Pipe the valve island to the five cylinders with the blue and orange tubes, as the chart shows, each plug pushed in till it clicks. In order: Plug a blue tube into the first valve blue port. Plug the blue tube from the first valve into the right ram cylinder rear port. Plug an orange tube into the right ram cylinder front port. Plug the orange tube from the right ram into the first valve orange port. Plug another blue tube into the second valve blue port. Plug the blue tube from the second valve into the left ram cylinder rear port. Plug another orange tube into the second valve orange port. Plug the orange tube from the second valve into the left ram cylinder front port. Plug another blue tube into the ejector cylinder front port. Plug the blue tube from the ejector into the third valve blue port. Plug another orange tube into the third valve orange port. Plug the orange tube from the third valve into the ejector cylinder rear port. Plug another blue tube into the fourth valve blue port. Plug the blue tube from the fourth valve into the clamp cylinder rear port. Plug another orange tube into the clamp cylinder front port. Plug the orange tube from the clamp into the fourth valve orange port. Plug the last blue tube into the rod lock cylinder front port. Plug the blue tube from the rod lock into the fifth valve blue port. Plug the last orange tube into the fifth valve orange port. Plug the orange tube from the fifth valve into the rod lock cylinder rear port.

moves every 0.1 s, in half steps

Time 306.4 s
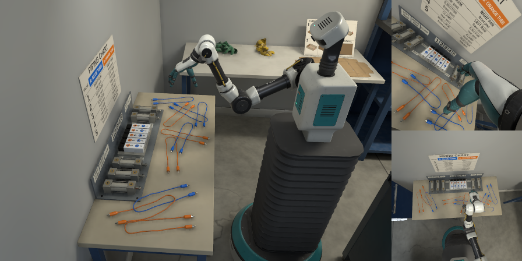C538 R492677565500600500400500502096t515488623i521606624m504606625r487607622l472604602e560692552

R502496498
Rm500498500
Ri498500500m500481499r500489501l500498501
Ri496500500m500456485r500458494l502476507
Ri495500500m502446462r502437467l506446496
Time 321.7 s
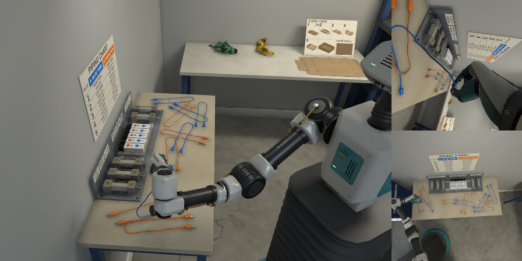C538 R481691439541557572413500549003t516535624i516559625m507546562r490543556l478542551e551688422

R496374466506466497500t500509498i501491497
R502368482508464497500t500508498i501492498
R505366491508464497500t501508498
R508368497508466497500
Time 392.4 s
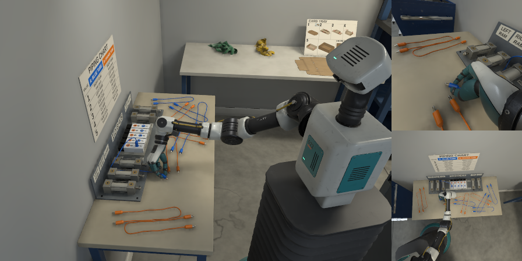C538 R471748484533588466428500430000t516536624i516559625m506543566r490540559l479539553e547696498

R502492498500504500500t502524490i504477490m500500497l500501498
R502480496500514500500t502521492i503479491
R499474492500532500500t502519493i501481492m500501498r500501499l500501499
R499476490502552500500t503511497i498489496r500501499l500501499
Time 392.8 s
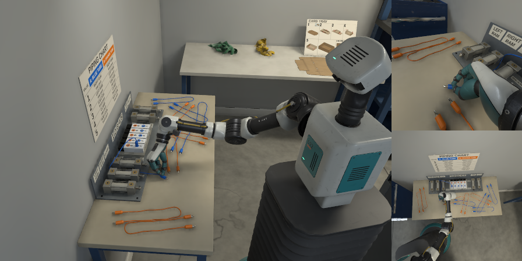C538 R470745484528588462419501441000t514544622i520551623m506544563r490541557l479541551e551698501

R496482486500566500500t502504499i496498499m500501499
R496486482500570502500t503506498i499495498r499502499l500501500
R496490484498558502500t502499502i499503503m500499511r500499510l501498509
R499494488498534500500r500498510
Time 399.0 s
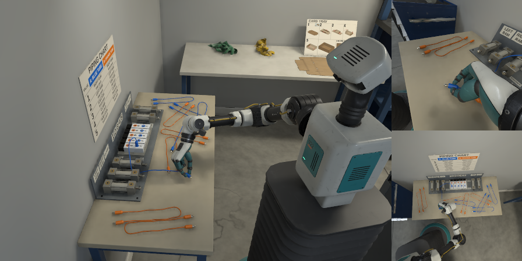C538 R499743481529589463420501440000t516535624i521556625m507545563r490543556l478542551e581695526

R534526496t502509497i499491496
R514522498t502507498i497492497
R502512498t501503499i502496499
Rt499500500i504500500
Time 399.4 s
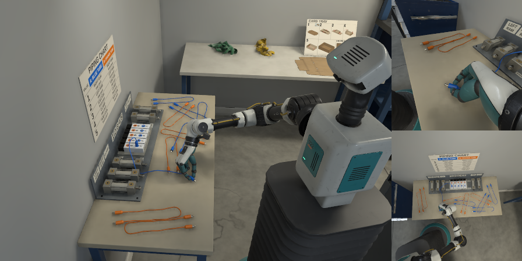C538 R502747481529588463420501440003t516534624i518558625m507545563r490543556l478542551e585694527

R500498498t500498500i504502500
Rt500496500i502504500
Rt500493500i499508500m500499505r500500503l501498502
Rt499495500i497507500m500498507r500499504l501497503
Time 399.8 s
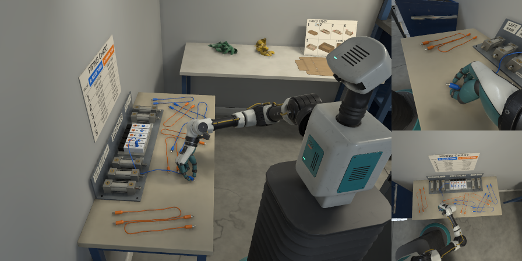C538 R502747481529588463420501440011t516528624i520564625m507544566r490542558l479541552e585695527

Rm500498507r500498507l500499504
Ri497502500m500500506r500499504l500499503
Ri497501500r500501503
Rm500501503r500500502l500500502
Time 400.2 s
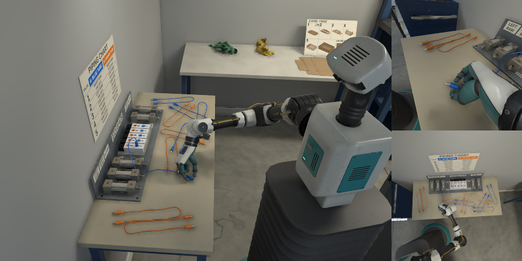C538 R502747481529588463420501440014t515527624i516567625m507543573r490542563l478539556e585695527

Rl500500502
Rr500500502
Rr500499502l501500502
hold
hold
R500498498l500500501
hold
hold
R500498498
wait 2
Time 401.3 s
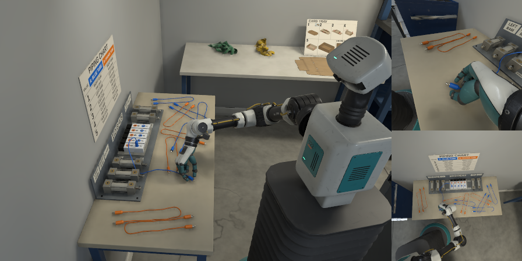C538 R502748481529588463420501440014t515527624i515567625m507543574r490540566l479539560e585695527

R502482498t500503500i500497500
R506466495500498502500t500500501i499500500
R509458495504482516500
R515460492507464529500i500501500
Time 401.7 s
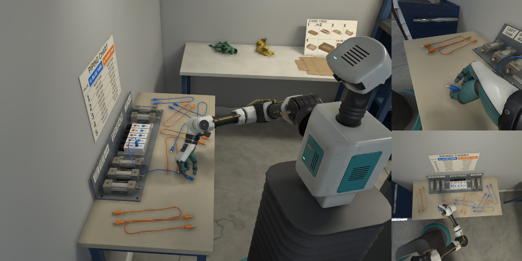C538 R503743481527590465423499437013t515527625i515567625m507544574r490540566l479539560e585690531

R517468492507450544500
R517474492506444550500
R515480494500440552500
R516482496494440551500
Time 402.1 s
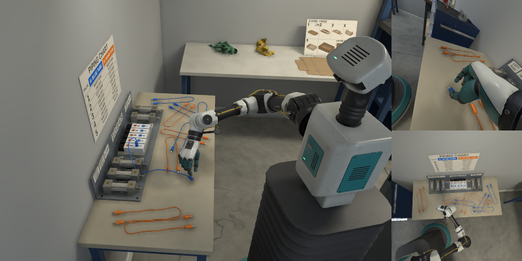C538 R505738480507597475455481413014t515527625i515567625m507544574r490540566l479539560e585680536

R514484498485442548500
R514486500481444544500
R512488499480450538500
R512488499481458532500
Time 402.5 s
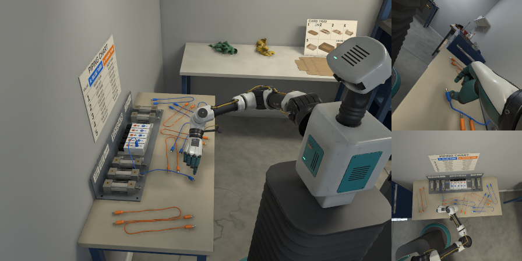C538 R507735480489592464498463407014t515527625i515567625m507544574r490540566l479539560e584678537

R514488496486470520500
R512488497491484511500
R508492497
R504496500500498500500
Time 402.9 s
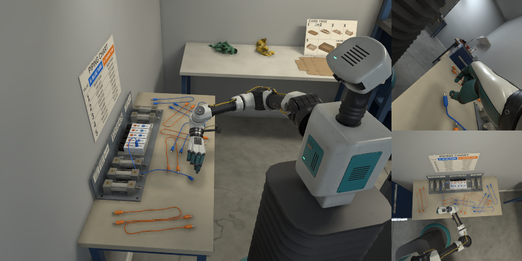C538 R509734480485588455515457411014t515527625i515567625m507544574r490540566l479539560e583678537

R502496498
hold
hold
B500499501
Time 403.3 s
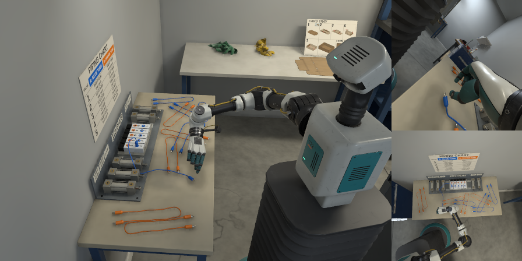C538 R509733480486588455515457411014t515527625i515567625m507544574r490540566l479539560e583678537

B498497504
B496494509
B494490514
B492486519
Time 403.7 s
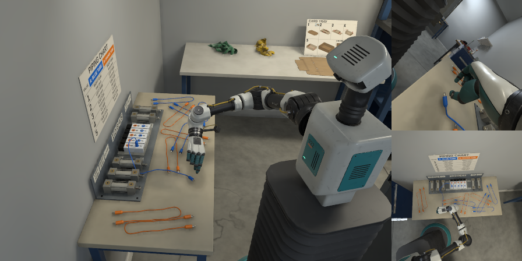C538 R509733479487589455517458411014t515527625i515567625m507544574r490540566l479539560e581678539

B489482524
B488479528
B487477532
B485474536
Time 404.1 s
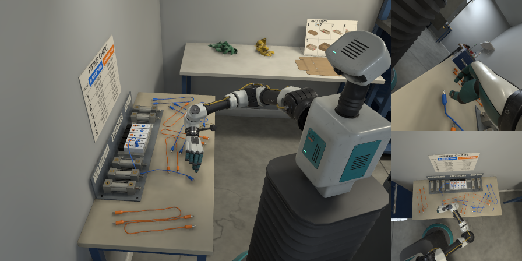C538 R507733481491588454524457413014t515527625i515567625m507544574r490540566l479539560e574678545

B483471539
B482469542
B481467546
B480465548
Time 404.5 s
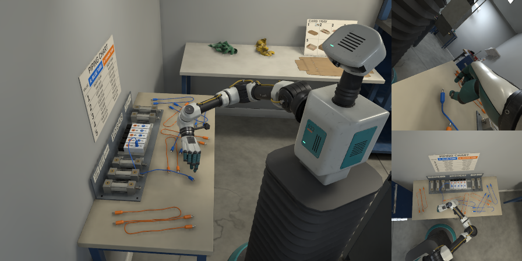C538 R505733481497588453535457417014t515527625i515567625m507544574r490540566l479539560e564678554

B480463549
B479462550
B479462551
B479461553
